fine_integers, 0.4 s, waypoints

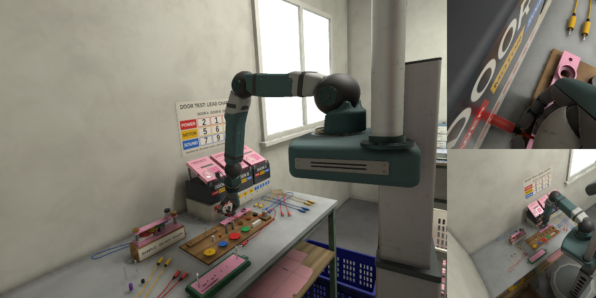R 565 -78 33, 42 51 -75, -23 -74 -63, 6, tips 18 32 106, 18 62 107, 6 44 69. Camera -76 733 527, 58 -79 -18, -81 -57 -10
56461,-7805,3270,-24288,4727,-4395,641,1757,3159,10647,1792,6169,10747,641,4432,6884

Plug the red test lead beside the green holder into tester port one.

56471,-7808,3257,-24296,4733,-4385,0,1739,3656,10651,1796,5698,10748,642,4398,7383
